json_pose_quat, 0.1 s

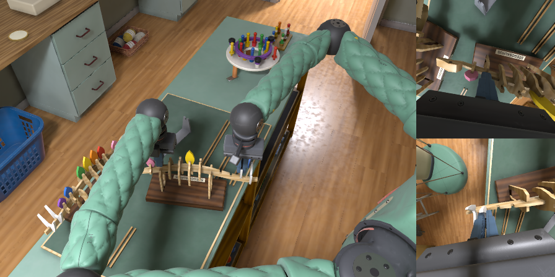R 523 107 179, -1 0 -100, 77 63 -1, 6. L 723 270 163, 0 0 -100, -77 -64 0, 0. Camera 77 653 1069, 50 -46 -73, -67 -74 0
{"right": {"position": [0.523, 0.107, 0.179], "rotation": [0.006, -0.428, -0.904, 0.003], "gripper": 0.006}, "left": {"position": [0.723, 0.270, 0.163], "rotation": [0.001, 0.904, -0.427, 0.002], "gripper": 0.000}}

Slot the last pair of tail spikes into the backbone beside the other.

{"right": {"position": [0.524, 0.107, 0.171], "rotation": [0.006, -0.427, -0.904, 0.002], "gripper": 0.000}, "left": {"position": [0.722, 0.270, 0.158]}}
